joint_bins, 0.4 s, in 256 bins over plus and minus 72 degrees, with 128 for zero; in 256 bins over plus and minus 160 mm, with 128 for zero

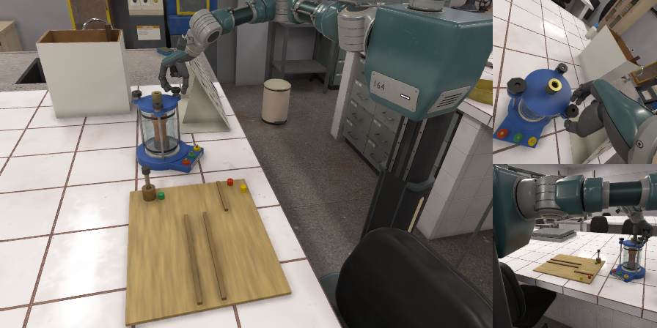R joints 73 93 -79 110 53 -73 76, 447 -509 225, -1 0 -100, 62 -78 0, 40, tips 15 19 124, 24 74 125, 6 75 125, -10 40 66, -22 39 59. Torso joints 813. Base. Camera 785 511 644, -43 -72 -55, -87 49 4

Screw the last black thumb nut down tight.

128 121 130 119 129 127 124 107 128 128 128 128 128 128 128 128 128 128 128 128 128 128 128 128 128 128 128
